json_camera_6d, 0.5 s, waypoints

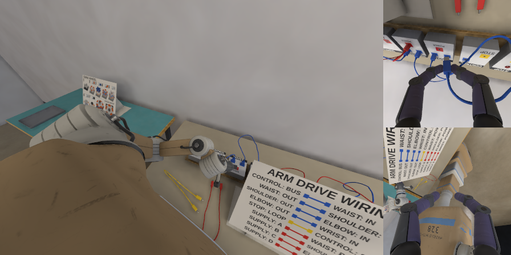R 422 259 83, -38 56 74, 8 81 -58, 28, tips 0 -23 146, 0 22 146. L 173 179 618, 45 24 86, -87 -11 48, 10, tips 0 14 145, 0 -13 146. Base. Head 50 44. Camera 1526, 0 -72 -69
{"right": {"position": [0.422, 0.259, 0.083], "rotation": [0.920, 0.164, 0.356, 0.079, 0.813, -0.577], "gripper": 0.028, "thumb": [0.000, -0.023, 0.146], "index": [0.000, 0.022, 0.146]}, "left": {"position": [0.173, 0.179, 0.618], "rotation": [-0.213, 0.963, -0.163, -0.868, -0.110, 0.484], "gripper": 0.010, "thumb": [0.000, 0.014, 0.145], "index": [0.000, -0.013, 0.146]}, "base": [0.000, 0.000, 0.000], "head": [0.874, 0.759]}

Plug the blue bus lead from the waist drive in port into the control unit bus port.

{"right": {"position": [0.423, 0.259, 0.083], "rotation": [0.920, 0.164, 0.357, 0.079, 0.812, -0.578], "gripper": 0.028, "thumb": [0.000, -0.023, 0.146], "index": [0.000, 0.022, 0.146]}, "left": {"position": [0.186, 0.181, 0.673], "rotation": [-0.217, 0.953, -0.211, -0.883, -0.100, 0.458], "gripper": 0.000, "thumb": [0.000, -0.017, 0.126], "index": [0.000, 0.031, 0.115]}, "base": [0.000, 0.000, 0.000], "head": [0.871, 0.760]}
